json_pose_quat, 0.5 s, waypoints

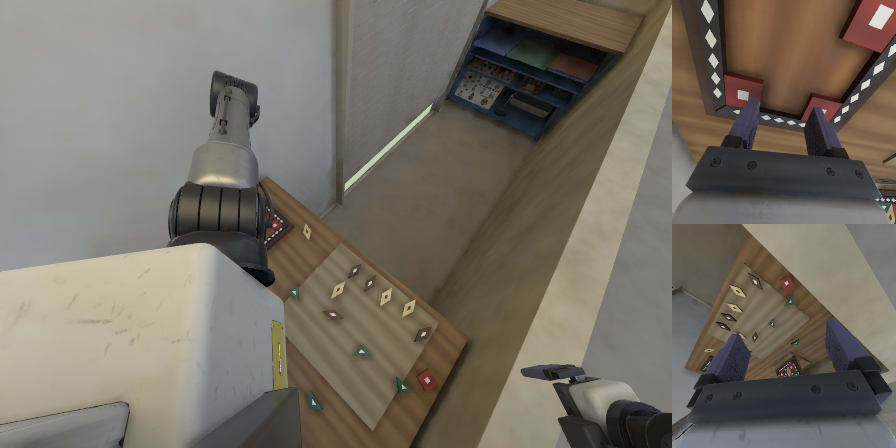R 480 -80 1244, 0 0 -100, 0 -100 0, 94. L -129 509 882, 0 0 -100, 67 -74 0, 57. Base. Camera 170 63 1668, 8 46 -88, 99 -16 0
{"right": {"position": [0.480, -0.080, 1.244], "rotation": [0.000, 1.000, 0.000, 0.000], "gripper": 0.094}, "left": {"position": [-0.129, 0.509, 0.882], "rotation": [0.001, -0.933, -0.359, -0.001], "gripper": 0.057}, "base": [0.000, 0.000, 0.000]}

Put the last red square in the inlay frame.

{"left": {"position": [0.006, 0.367, 0.882], "rotation": [-0.001, -0.873, -0.488, -0.001]}}
